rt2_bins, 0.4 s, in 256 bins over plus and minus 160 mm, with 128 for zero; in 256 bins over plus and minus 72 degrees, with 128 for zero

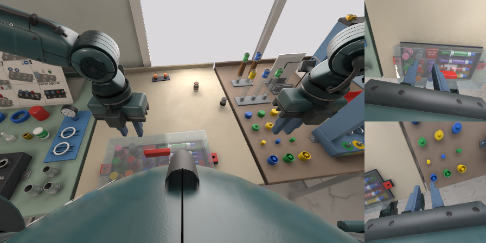R 328 -264 996, 0 0 -100, 1 -100 0, 22. L 328 135 984, 0 0 -100, -5 -100 0, 32. Base. Head 0 52. Camera 104 0 1314, 62 0 -79, 0 -100 0

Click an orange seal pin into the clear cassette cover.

0 128 128 128 128 128 128 204 128 128 128 128 128 128 181 128 128 123 128 128
